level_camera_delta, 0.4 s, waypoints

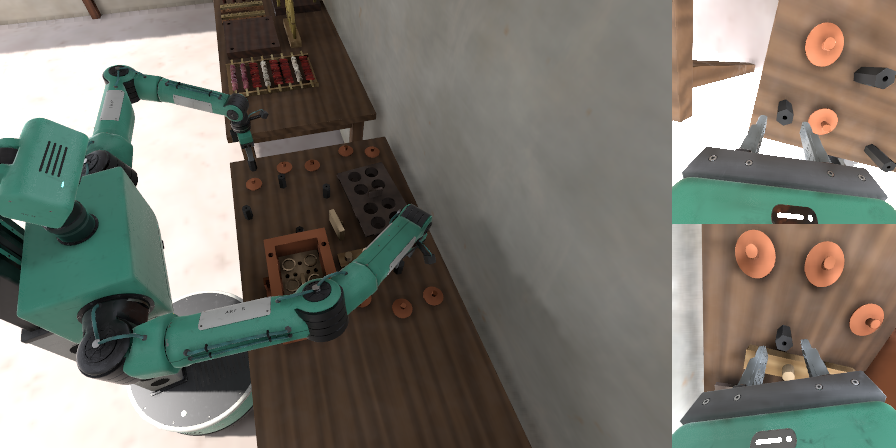R 209 960 523, 1 100 0, -78 1 -63, 50. L -337 958 989, 0 100 -1, 37 -1 -93, 50. Base. Camera 1788, 0 83 56, 100 0 0

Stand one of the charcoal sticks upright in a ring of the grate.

R500547500 L500500500 B500500500
